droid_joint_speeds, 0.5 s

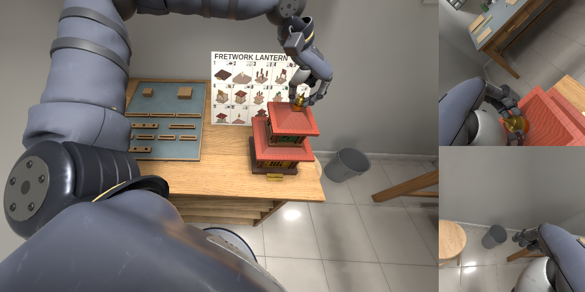R joints -20 132 28 111 101 -50 47, 529 -289 355, 0 0 -100, 100 0 0, 96, tips 15 -12 123, 21 106 124, 4 106 125, -13 107 122, -28 104 102. L joints 118 39 -108 102 115 -49 -8, 514 63 298, 0 1 -100, -42 91 1, 18, tips 15 -30 124, 24 -62 125, 6 -63 125, -10 -43 56, -22 -42 51. Torso joints 722. Base. Head 35 56. Camera 107 41 591, 46 32 -83, 58 -82 0

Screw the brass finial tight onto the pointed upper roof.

[0.00, 0.00, 0.00, 0.01, 0.00, 0.00, 0.01, 0.00, 0.000, 0.000, 0.000, 0.000, 0.000, 0.000, 0.000, 0.000, 0.000, 0.000, 0.000, 0.000, 0.000, 0.000, 0.000, -0.33, -0.11, 0.36, -0.39, 0.39, -0.53, -1.12, 0.97, 0.000, 0.000, 0.000, 0.000, 0.000, 0.000, 0.000, 0.000, 0.000, 0.000, 0.000, 0.000, 0.000, 0.000, 0.000, 0.001, 0.000, 0.000, 0.000, 0.00, 0.00]
